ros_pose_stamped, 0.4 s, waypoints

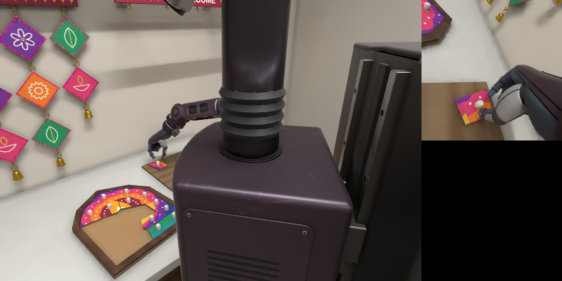R 452 -543 809, 4 0 -100, 98 17 4, 13, tips 13 21 105, 13 57 105, 6 37 62, -8 34 55, -18 33 50. Base. Camera 29 247 1255, 23 -88 -40, -97 -24 -3
pose: {position: {x: 0.4518, y: -0.5432, z: 0.8092}, orientation: {x: 0.645, y: 0.764, z: 0.016, w: 0.015}}
gripper: {position: 0.0132}
thumb: {thumb_x: 0.0127, thumb_y: 0.0212, thumb_z: 0.1047}
index: {index_x: 0.0132, index_y: 0.0573, index_z: 0.1054}
middle: {middle_x: 0.0055, middle_y: 0.0369, middle_z: 0.0618}
ring: {ring_x: -0.0082, ring_y: 0.0336, ring_z: 0.0551}
little: {little_x: -0.0184, little_y: 0.0329, little_z: 0.0495}
base: {forward: 0.0000, left: 0.0000, turn_left: 0.000}

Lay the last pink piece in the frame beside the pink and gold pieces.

pose: {position: {x: 0.4543, y: -0.5405, z: 0.7886}, orientation: {x: 0.645, y: 0.764, z: 0.016, w: 0.015}}
gripper: {position: 0.0090}
thumb: {thumb_x: 0.0127, thumb_y: 0.0243, thumb_z: 0.1045}
index: {index_x: 0.0132, index_y: 0.0547, index_z: 0.1052}
middle: {middle_x: 0.0055, middle_y: 0.0369, middle_z: 0.0612}
ring: {ring_x: -0.0082, ring_y: 0.0336, ring_z: 0.0539}
little: {little_x: -0.0178, little_y: 0.0329, little_z: 0.0485}
base: {forward: -0.0001, left: -0.0001, turn_left: 0.000}
